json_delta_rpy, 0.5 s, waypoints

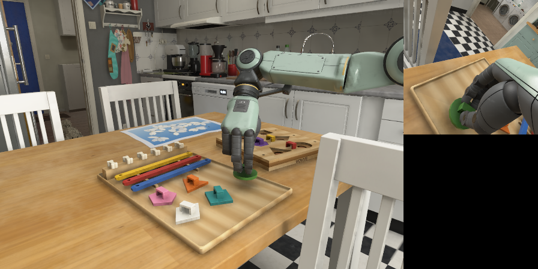R 499 20 62, 0 -1 -100, 2 100 -1, 11, tips 20 39 148, 31 70 150, 8 69 150, -13 48 73. Camera 376 633 321, 34 -90 -28, -94 -35 -2

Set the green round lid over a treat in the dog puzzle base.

{"arm": {"position": {"x": -40.7, "y": -91.2, "z": 41.2}, "rotation": {"roll": 0.1, "pitch": -0.1, "yaw": -11.9}, "grip": 0.00, "thumb": {"thumb_x": 0.6, "thumb_y": 12.0, "thumb_z": -3.4}, "index": {"index_x": -1.3, "index_y": -6.8, "index_z": -2.9}, "middle": {"middle_x": -0.4, "middle_y": -6.1, "middle_z": -2.8}, "ring": {"ring_x": 0.0, "ring_y": 1.9, "ring_z": -5.0}}}
